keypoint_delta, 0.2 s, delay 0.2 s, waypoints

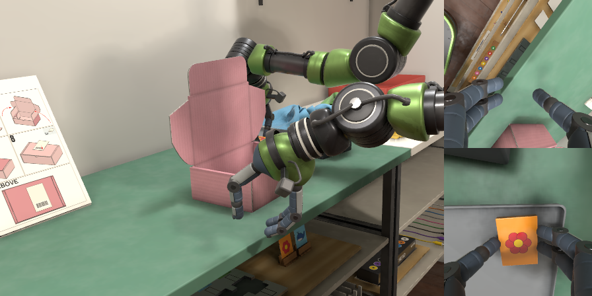R 86 332 1348, 0 100 0, -59 0 -81, 45, tips 0 -31 145, 12 31 146, -12 31 146. L 36 312 734, -38 88 26, -90 -42 10, 38, tips 0 28 146, 12 -27 147, -12 -27 146. Base. Camera 1189, -1 26 97, 100 6 0

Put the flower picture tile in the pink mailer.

R533440454472498507516502517t500510498i500491499m500492498 L500500499505502501497498502t500500500i500500500m500500500 B500500500
